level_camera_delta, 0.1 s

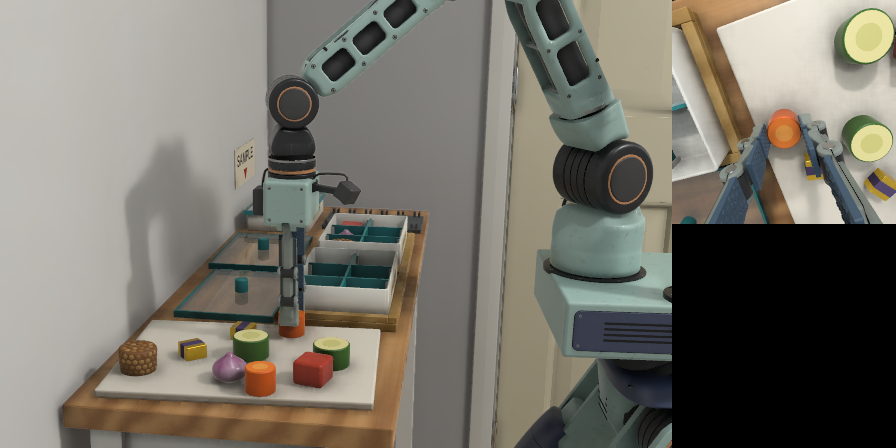R -55 405 1173, 0 100 0, -14 0 -99, 36. Base. Camera 459, 0 24 97, 100 -1 0

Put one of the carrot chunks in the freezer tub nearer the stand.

R500485500500500500495
